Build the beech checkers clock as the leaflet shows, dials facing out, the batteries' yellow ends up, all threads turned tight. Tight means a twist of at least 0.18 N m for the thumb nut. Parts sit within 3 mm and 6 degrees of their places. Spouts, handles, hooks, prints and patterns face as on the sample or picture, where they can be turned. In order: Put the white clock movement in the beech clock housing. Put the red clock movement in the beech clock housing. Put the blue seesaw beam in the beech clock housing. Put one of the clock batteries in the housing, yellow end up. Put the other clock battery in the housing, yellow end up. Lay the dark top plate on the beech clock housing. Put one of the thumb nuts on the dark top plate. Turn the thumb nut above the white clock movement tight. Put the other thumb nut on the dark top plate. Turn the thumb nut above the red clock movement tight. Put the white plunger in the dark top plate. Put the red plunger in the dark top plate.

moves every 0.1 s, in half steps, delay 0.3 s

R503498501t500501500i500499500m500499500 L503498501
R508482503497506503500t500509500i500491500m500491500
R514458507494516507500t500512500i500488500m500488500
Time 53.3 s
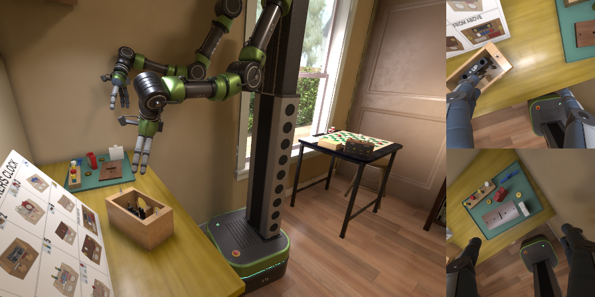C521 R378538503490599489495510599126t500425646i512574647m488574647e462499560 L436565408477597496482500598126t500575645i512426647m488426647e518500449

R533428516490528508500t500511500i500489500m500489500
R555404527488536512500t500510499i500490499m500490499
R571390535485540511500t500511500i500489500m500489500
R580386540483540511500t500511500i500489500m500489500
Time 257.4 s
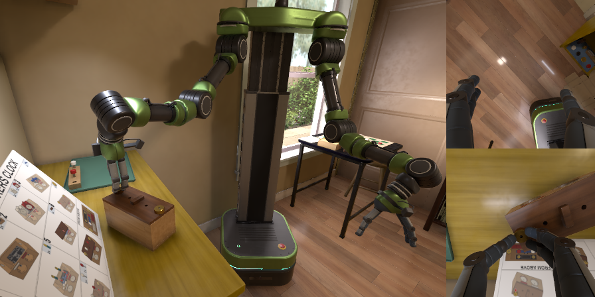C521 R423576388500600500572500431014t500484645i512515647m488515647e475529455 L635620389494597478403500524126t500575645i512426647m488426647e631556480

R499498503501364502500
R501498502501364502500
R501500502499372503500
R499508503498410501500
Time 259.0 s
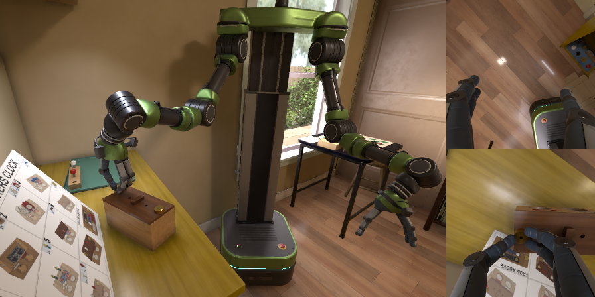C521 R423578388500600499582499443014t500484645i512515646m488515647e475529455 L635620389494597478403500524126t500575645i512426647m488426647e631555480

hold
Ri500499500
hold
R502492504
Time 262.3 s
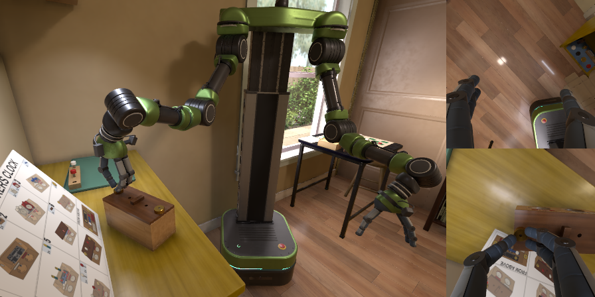C521 R423576388501600500598499482014t500484646i512515647m488514647e479539462 L635620389494597478403500524126t500575645i512426647m488426647e631556480

R499508503499410503500
R499516503498460501500
R499514503499530498500
R502510504499586498500m500500499
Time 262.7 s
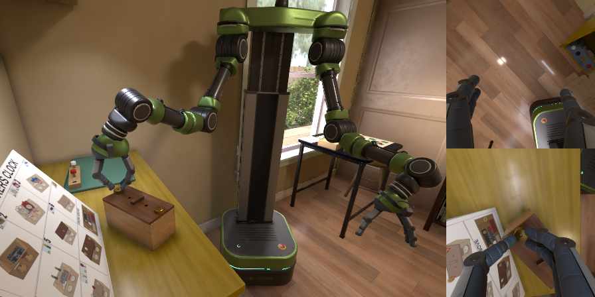C521 R423577388499600500578500563013t500484646i512515646m488514647e479546470 L635620389494597478403500524126t500575645i512426647m488426647e631556480

R502506504500622500500
R501506502501636502500
R501504502501640502500
R500504504503640501500
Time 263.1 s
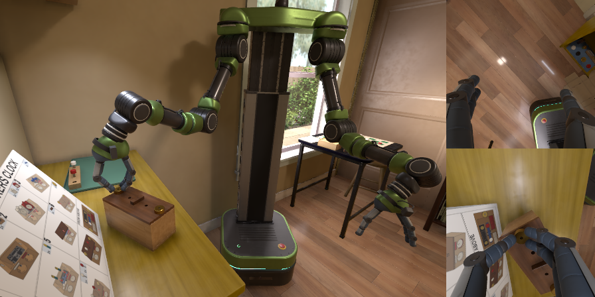C521 R423578388501600500591500542014t500484646i512515646m488515646e479544468 L635620389494597478403500524126t500575645i512426647m488426647e631555480

R500504504503640501500
R500502506503632501500
R500494506503594501500
R500486504503542501500i500500501m500500501
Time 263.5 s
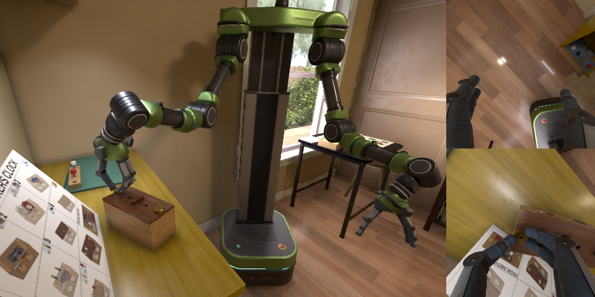C521 R423578388501600499588499452014t500484645i512515646m488515646e476533457 L635620389494597478403500524126t500575645i512426647m488426647e631555480

R502486504500472500500
R501488502500416500500
R502492504500380500500
R500494504501368502500i500500499
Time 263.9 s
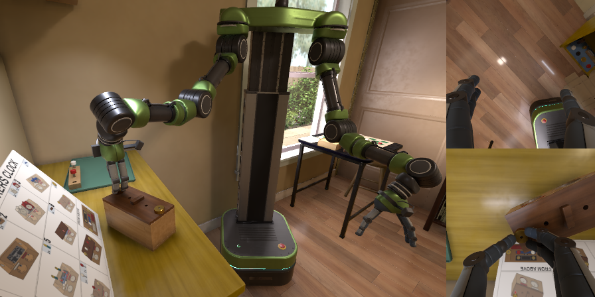C521 R423577388500600500568500426014t500484646i512515647m488515647e474526453 L635620389494597478403500524126t500575645i512426647m488426647e631556480

R500496504501364502500m500500499
R499498503499364503500
R501498502499364503500
R501500502499372503500
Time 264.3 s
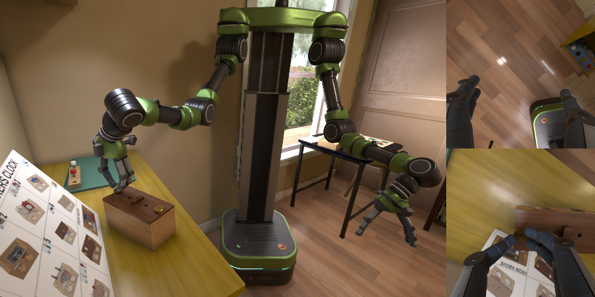C521 R423576388501600500600499493014t500484645i512515647m488515647e478539462 L635620389494597478403500524126t500575645i512426647m488426647e631556480

R499508503499410503500
R499516503498462501500
R499514503498530501500
R502508504499586498500
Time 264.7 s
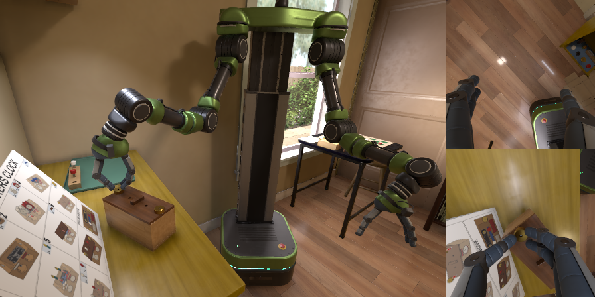C521 R423577388500600501581500558014t500484645i512515646m488515646e479545470 L635620389494597478403500524126t500575645i512426647m488426647e631556480

R502506504500622500500
R502506504500636500500m500499501
R502504504501640502500
R500504504503640501500i500500501
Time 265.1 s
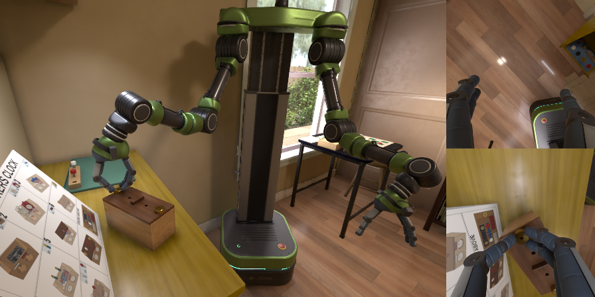C521 R423578388501600500591500541014t500484646i512515646m488516646e479544468 L635620389494597478403500524126t500575645i512426647m488426647e631555480

R502504504503640501500
R500504504503632501500m500498500
R500504504503594501500
hold
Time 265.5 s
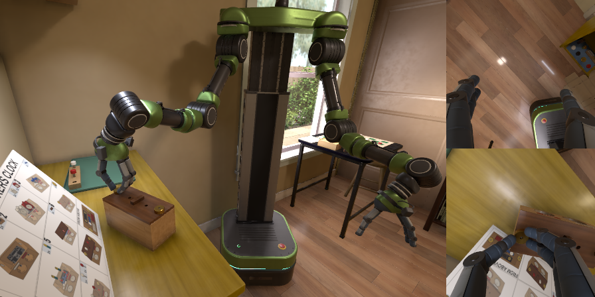C521 R423578388501600499588499452014t500484645i512515647m488516647e476533457 L635620389494597478403500524126t500575645i512426647m488426647e631555480

Rm500498499
hold
R500504504
R500502504
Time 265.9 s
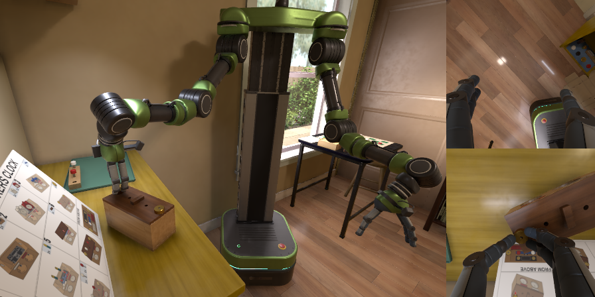C521 R423578388500600500562500421014t500484645i512515647m488515647e473524452 L635620389494597478403500524126t500575645i512426647m488426647e631555480

R500494504
R499486503501494502500t500501500m500498499
R499486503500456500500
R501490502500412500500m500499500
R502494504500380500500m500501500
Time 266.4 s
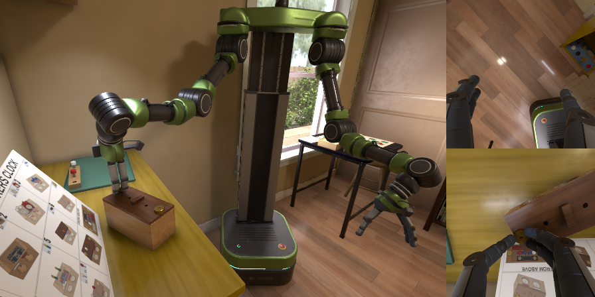C521 R423578388500600500562500422014t500484646i512515647m488514647e473525452 L635620389494597478403500524126t500575645i512426647m488426647e631556480

R502496504499368503500
R502496504499364503500
R501498502499364503500
R499498503501364502500
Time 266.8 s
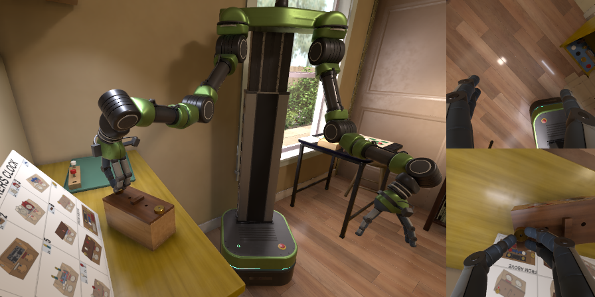C521 R423576388501600500596499472013t500485645i512515647m488514646e478536459 L635620389494597478403500524126t500575645i512426647m488426647e631556480

R498500501499372503500
R499506503499410503500
R499514503498462501500
R501514502500530500500
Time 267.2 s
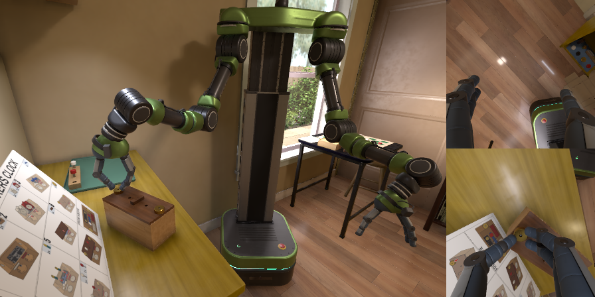C521 R423577388501600501590499543013t500485645i512515647m488515646e479545469 L635620389494597478403500524126t500575645i512426647m488426647e631556480

R502510504500586500500
R502506504500622500500t500499500i500500499
R502506504500636500500
R501504502500638500500m500499501
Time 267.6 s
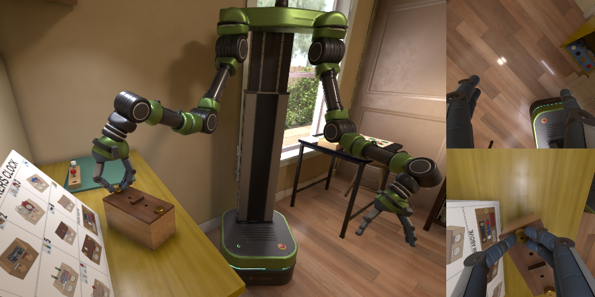C521 R423578388500600500582500557014t500485645i512515647m488515646e479545469 L635620389494597478403500524126t500575645i512426647m488426647e631555480

R499504503501640502500
R499504503503640501500t500501500
R500502504503632501500t500505498i500497499m500496498
R500494504503594501500
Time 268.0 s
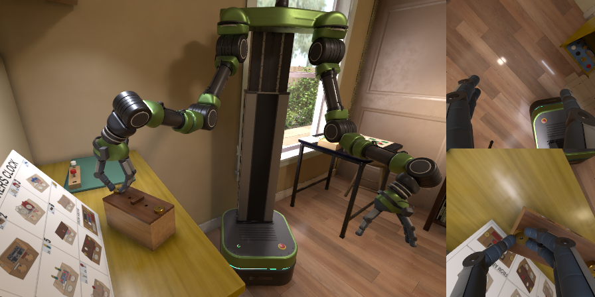C521 R423578388501600499596499471015t500484645i512515646m488515647e478536460 L635620389494597478403500524126t500575645i512426647m488426647e631555480

R500486506503542501500i500496499
R500484504503472501500t500504499
R502488504501414502500
R502492504501380502500t500497502i500501501m500502501
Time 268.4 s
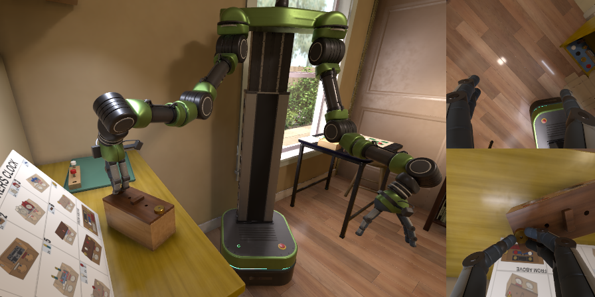C521 R423578388500600499564499423012t500485644i512514646m488514646e473525452 L635620389494597478403500524126t500575645i512426647m488426647e631556480

R502496504501368502500t500496502
R499496503501364502500
R499498503500364500500i500501500
R499498503498364501500
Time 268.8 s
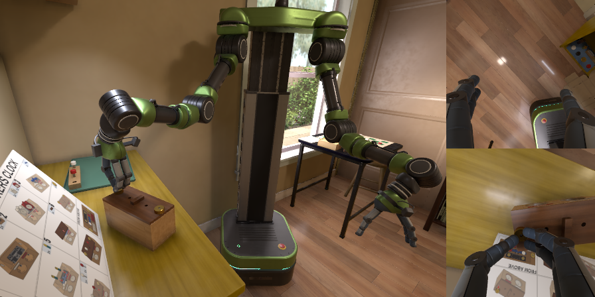C521 R423577388500600500593500463009t500487645i512513646m488513646e478536459 L635620389494597478403500524126t500575645i512426647m488426647e631556480

R501500502498372501500
R499506503499410503500
R499514503499462503500
R501514502498530501500
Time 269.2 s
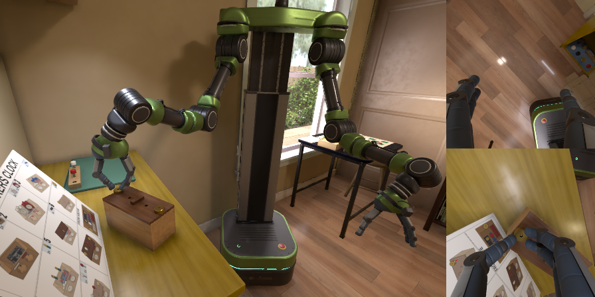C521 R423577388501600501590499543013t500484645i512515646m488514646e479545469 L635620389494597478403500524126t500575645i512426647m488426647e631556480

R502510504500586500500
R502506504500622500500
R499506503500636500500
R499506503500640500500
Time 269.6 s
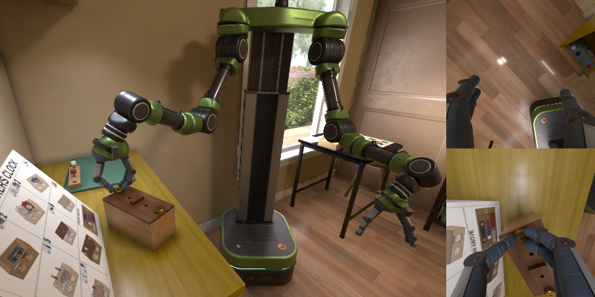C521 R423578388500600500582500557014t500484646i512515646m488515646e479545469 L635620389494597478403500524126t500575645i512426647m488426647e631555480

R500504504501640502500
R500504504503640501500
R500502504503632501500
R500494504503594501500i500500501
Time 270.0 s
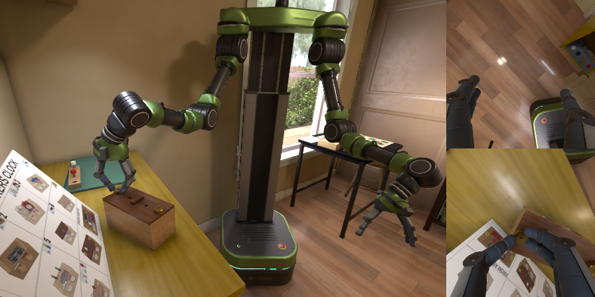C521 R423578388501600499598499481015t500484645i512515646m488515646e478536460 L635620389494597478403500524126t500575645i512426647m488426647e631555480

R500486504503542501500t500501500
R499486503503472501500
R499488503500416500500
R502494504500380500500
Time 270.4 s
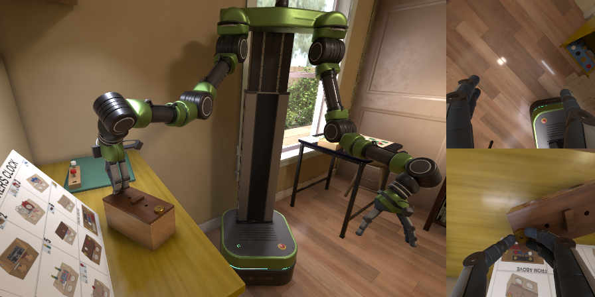C521 R423578388500600500563500423015t500484646i512515647m488515646e473525452 L635620389494597478403500524126t500575645i512426647m488426647e631555480

R502496506501368502500i500500499
R502496504501364502500
R501498502499364503500
R499498503499364503500
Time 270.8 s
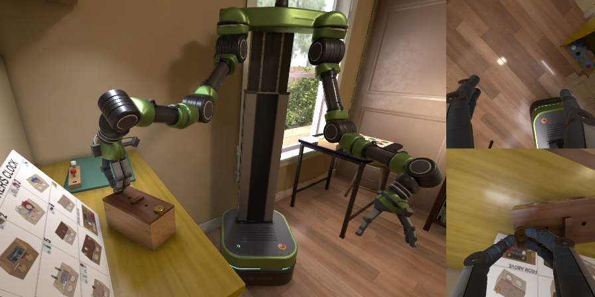C521 R423577388501600500596499472014t500484645i512515647m488515646e478536459 L635620389494597478403500524126t500575645i512426647m488426647e631556480

R499500503499372503500
R499506503499410503500
R499514503498460501500
R501514502500530500500
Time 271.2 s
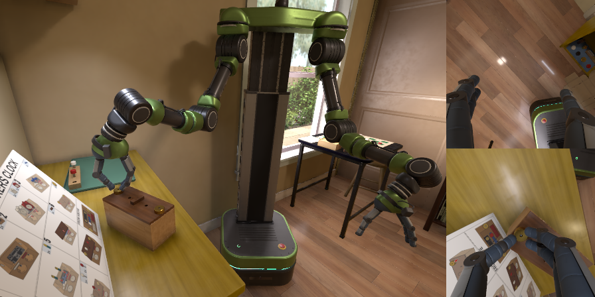C521 R423577388500600501590499543014t500484645i512515646m488515646e479545469 L635620389494597478403500524126t500575645i512426647m488426647e631556480

R501510502499586498500
R501506502500622500500
R499506503500636500500
R500504504501640502500
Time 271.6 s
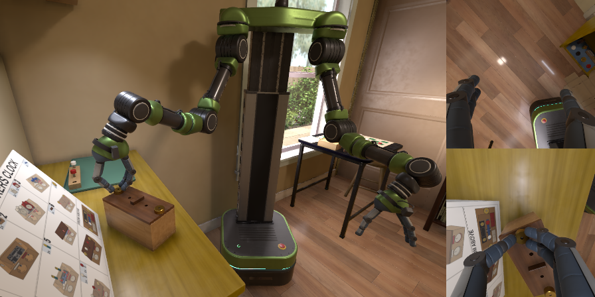C521 R423578388500600500582500557014t500484645i512515646m488515646e479545469 L635620389494597478403500524126t500575645i512426647m488426647e631555480

R500504504501640502500
R500504504503640501500i500499501
R499504503503632501500m500498500
R500504504503594501500
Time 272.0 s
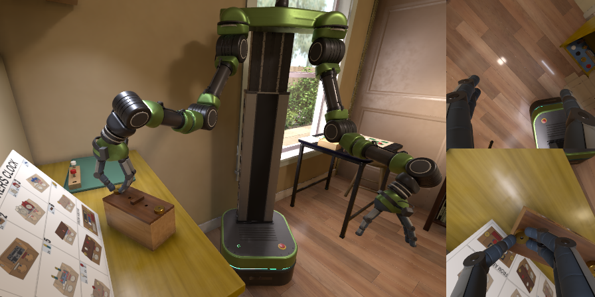C521 R423578388501600499596499471014t500484645i512515646m488516646e478536460 L635620389494597478403500524126t500575645i512426647m488426647e631555480

R500504504503550503500
hold
hold
hold
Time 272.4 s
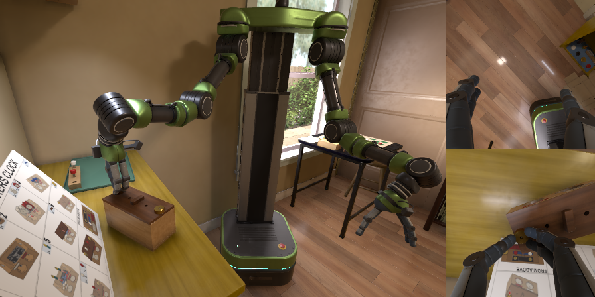C521 R423578388500600499564499424014t500484645i512515647m488515647e473525452 L635620389494597478403500524126t500575645i512426647m488426647e631555480

R499494503500502500500
R499486503500494500500
R498486501500456500500m500498500
R499490503500412500500m500499500
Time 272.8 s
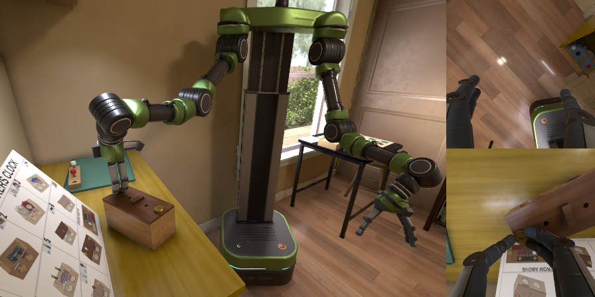C521 R423578388500600500561500421014t500484646i512515647m488515647e473524451 L635620389494597478403500524126t500575645i512426647m488426647e631555480

R502494504500380500500m500501500
R500496504499366503500i500500499
R500496504499364503500
R499498503499364503500
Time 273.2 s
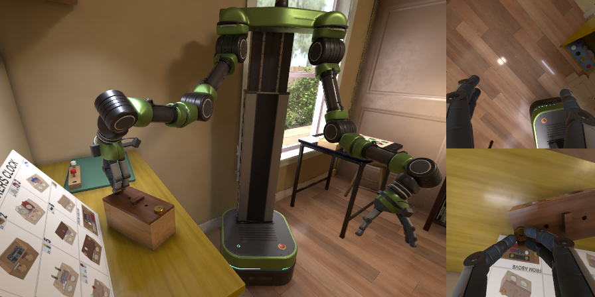C521 R423577388501600500593499462013t500484645i512514647m488514647e476532457 L635620389494597478403500524126t500575645i512426647m488426647e631556480

R501498502501364502500
R501500502499372503500
R499506503499410503500
R499514503498462501500
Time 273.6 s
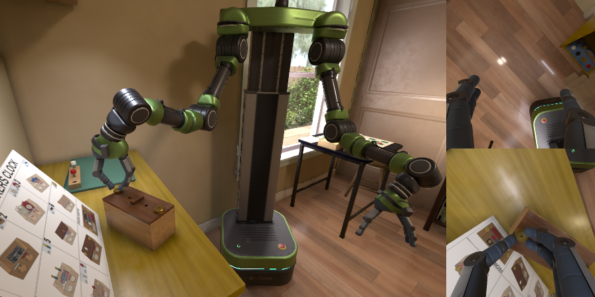C521 R423577388501600501594499534013t500484645i512514646m488515647e479543467 L635620389494597478403500524126t500575645i512426647m488426647e631556480

R499514503500530500500
R501510502500586500500
R501506502500622500500m500499500
R501504502500636500500i500501501
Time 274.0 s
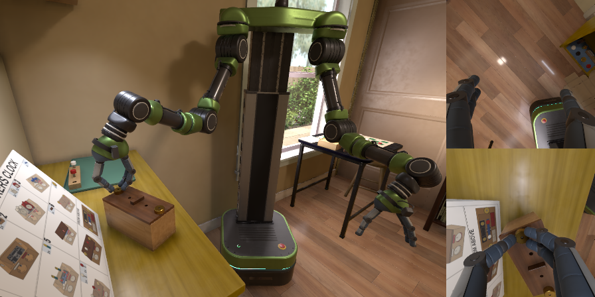C521 R423578388500600500579500562014t500484645i512514646m488516647e479545471 L635620389494597478403500524126t500575645i512426647m488426647e631555480

R501504502501640502500
R499504503501640502500
R499504503501640502500m500498500
R499502503501632502500i500502501
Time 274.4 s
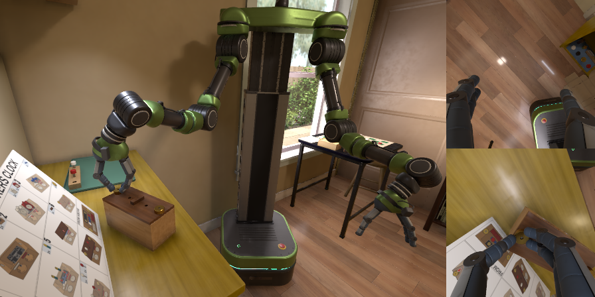C521 R423578388501600500598499481014t500484645i512514646m488516647e478539462 L635620389494597478403500524126t500575645i512426647m488426647e631555480

R499494503503594503500
R499488503503542503500
R499488503503472501500i500502501
R499490503500414500500
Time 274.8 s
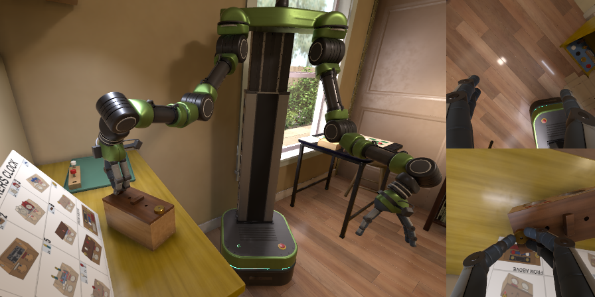C521 R423578388500600499564500423014t500484646i512515647m488515647e474526453 L635620389494597478403500524126t500575645i512426647m488426647e631555480

R502492504500380500500i500499500m500501500
R500494504501368502500m500501500
R502496504501364502500
R499498503501364502500
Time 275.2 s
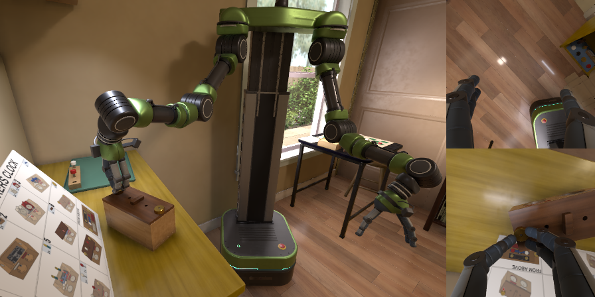C521 R423577388501600500589499454014t500484646i512516647m488514647e476533457 L635620389494597478403500524126t500575645i512426647m488426647e631556480

R501498502499364503500
R499500503499372503500
R499506503498410501500
R499514503498462501500
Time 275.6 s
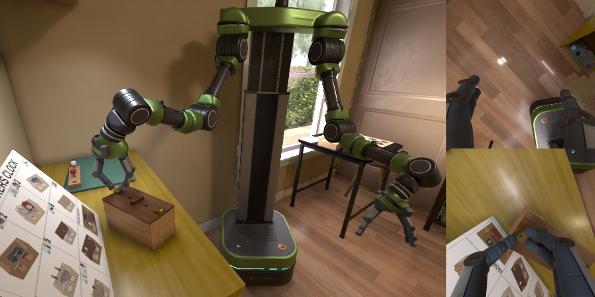C521 R423577388500600501590499543014t500484646i512515647m488515647e479543467 L635620389494597478403500524126t500575645i512426647m488426647e631556480

R501514502498530501500
R502508504500586500500
R502506504500622500500
R499506503500636500500
